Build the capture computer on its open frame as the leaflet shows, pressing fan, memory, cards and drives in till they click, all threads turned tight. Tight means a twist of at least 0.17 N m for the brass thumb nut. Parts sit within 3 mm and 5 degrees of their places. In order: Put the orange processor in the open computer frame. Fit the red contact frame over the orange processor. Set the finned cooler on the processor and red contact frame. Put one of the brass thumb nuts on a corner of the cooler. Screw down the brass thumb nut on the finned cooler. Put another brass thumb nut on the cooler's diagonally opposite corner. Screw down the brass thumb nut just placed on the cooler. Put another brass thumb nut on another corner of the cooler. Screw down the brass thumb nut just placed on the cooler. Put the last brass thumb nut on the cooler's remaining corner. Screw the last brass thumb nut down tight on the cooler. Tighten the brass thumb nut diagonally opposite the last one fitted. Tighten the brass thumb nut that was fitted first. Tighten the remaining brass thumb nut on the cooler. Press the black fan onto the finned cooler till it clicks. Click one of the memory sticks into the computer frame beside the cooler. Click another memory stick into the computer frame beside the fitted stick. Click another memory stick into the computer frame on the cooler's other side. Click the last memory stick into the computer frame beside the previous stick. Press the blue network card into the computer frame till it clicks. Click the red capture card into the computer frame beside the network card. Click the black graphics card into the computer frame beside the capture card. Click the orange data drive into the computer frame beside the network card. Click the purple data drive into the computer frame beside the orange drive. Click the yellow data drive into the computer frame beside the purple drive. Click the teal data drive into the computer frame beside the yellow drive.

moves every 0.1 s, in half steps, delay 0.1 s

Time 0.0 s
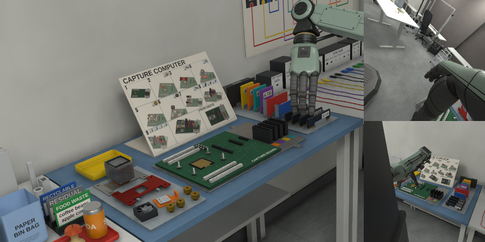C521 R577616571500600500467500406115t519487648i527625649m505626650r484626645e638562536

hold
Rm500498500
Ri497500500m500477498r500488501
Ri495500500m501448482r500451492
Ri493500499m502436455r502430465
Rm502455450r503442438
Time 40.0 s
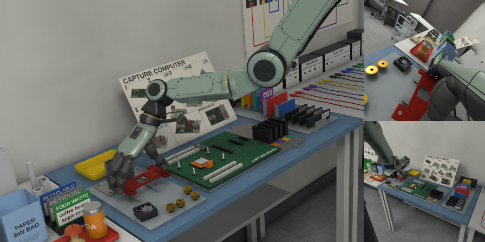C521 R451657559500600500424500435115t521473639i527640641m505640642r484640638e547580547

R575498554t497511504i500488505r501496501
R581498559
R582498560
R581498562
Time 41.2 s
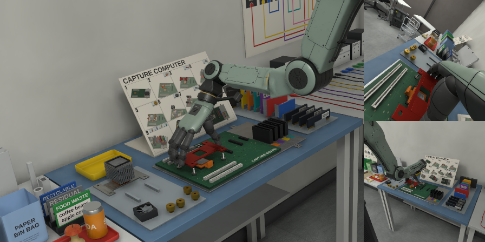C521 R494658591499600500424499435115t520473639i527639641m505639642r484639638e572589552

hold
hold
R500504500497500497500
R500508503494500498500
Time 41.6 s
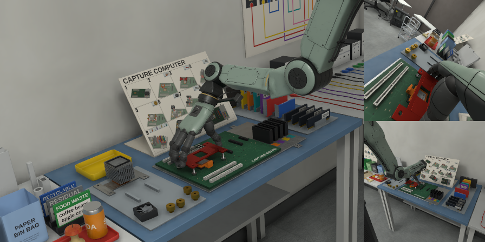C521 R494658591500600500424500435115t520473639i527639641m505639642r484639638e572589552

R500514503t499512504i499489504m501493502r500497501
R500518500
R501524498
R500524500
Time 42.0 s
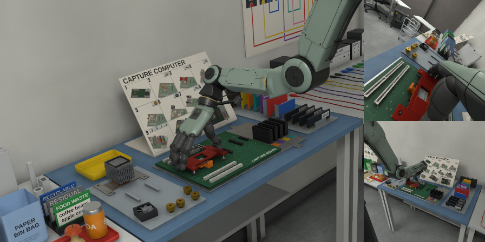C521 R494662591501600497424499435115t520473639i527640641m505640642r484640638e570588554

R500516500
hold
hold
R500502500
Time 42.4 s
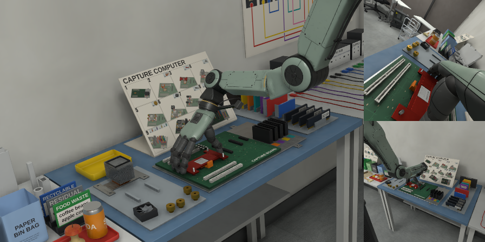C521 R494665591500600497424498435115t520473639i527640641m506640642r484640638e570588555

R500500500t497509504i500492504m500495502r500498501
Rt499503501i500497501m500498500r500499500
Rt501500500i500500499m500500499r500500499
Rt498500499i500501499m500501499r500501499
Rt499499499
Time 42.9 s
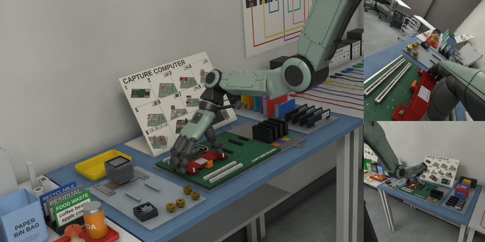C521 R495665591500600497424498435115t520473639i527641640m505641641r484640637e570588555

Rt499498499i500501500m500501500r500501499
Rt500496498i500502498m500503498r500503498
Rt500492496i500506494m500507494r500507494
Rt501494496m500505494
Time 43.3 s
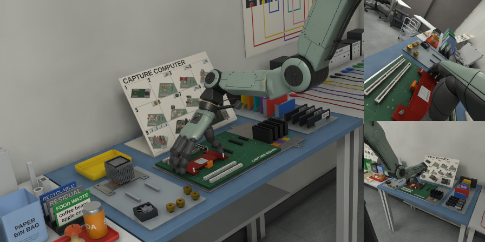C521 R495665591501600498424499435115t519470638i527643639m505643640r484642635e570588555

Rt500497498i500503497m500502497r500503497
R500496500
R500478500i500499500
R501460498
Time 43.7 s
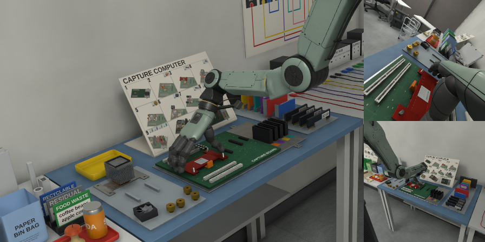C521 R494664591501600498424499435115t520465634i527647634m505647635r484648631e570588554

R501456498
R501462498
R499476502
R499492502
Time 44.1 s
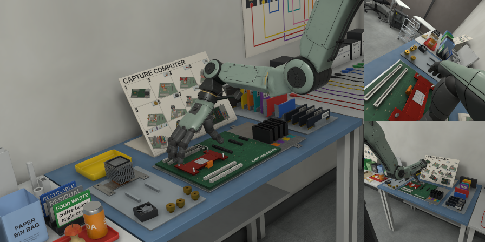C521 R495656591501600498424499435115t519464634i527646634m505647635r484648631e571589553

hold
hold
Rt500501501i500499501
Rt500505504i501494506m500497503r500489504
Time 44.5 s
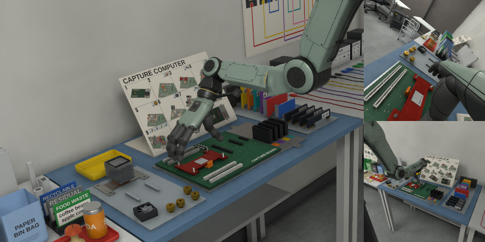C521 R495655591501600498424499435115t519464634i527646634m505647635r484648631e571589553

Rt500513509i503492509m501490508r499448506
Rt500518511i503483512m502483512r501412479
Rt503517509i502483510m502483511r503420452
Rr501457447
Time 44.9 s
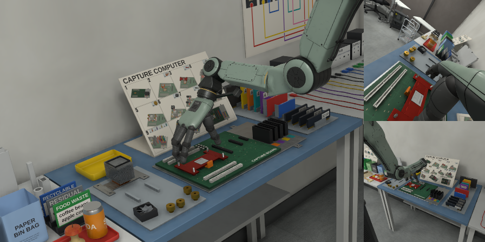C521 R495655591501600498424499435115t519480645i530634645m507634646r485572624e571589553

Rt500505501
Rm501498501r501498489
Rt498500500r501500496
hold
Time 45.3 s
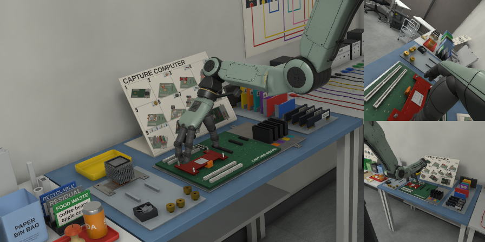C521 R495655591501600498424499435115t520487647i531625649m508626650r486548581e571589553

hold
hold
R490498497500508500500t500508502i500494501m500496500
R478494495500516500500t500511502i500491501m500493500
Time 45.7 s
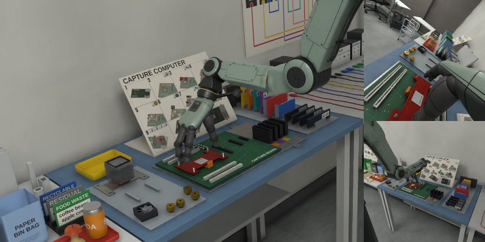C521 R494655591501600498424499435115t519487647i531625649m508626650r487548580e571589553

R467490493500524500500t500507501i500489501m500490500
R458486491500530500500t500503500i500496500m500490500
R452486489500534500500t500502500i500497500m500496500
R449486489502536501500t500503500i500498500m500497500
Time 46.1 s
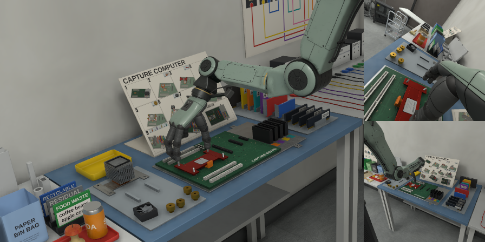C521 R486652590501600497412499452098t520496649i531614650m508614650r487548579e571589551

R448486488502536501500m500498500
R449484489503536500500t500502500
R449484489502536501500t500502500
R449484489502536501500t500499500i500501500
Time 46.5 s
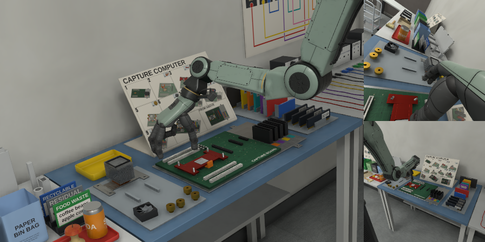C521 R475649587501600498402500478093t520500649i531612650m508612650r487548579e570590546

R449486489502536501500
R448484491502536501500t500505500i500498500m500497500r500500499
R448484491502536501500t500512501i500495501m500494500r500500496
R448484488502536501500t500515501i500493501m500493500
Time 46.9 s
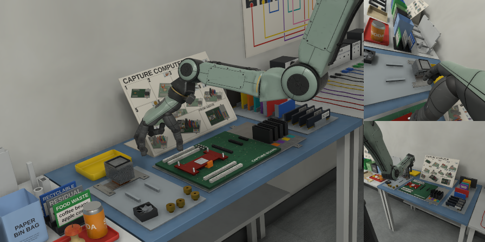C521 R463646585500600499400500506090t520502649i531611650m508610650r487548579e567590543

R449486486500536500500t500496499i500501499m500503500r500500502
R449486489500538500500
R448484491502538501500
R449484489503536500500
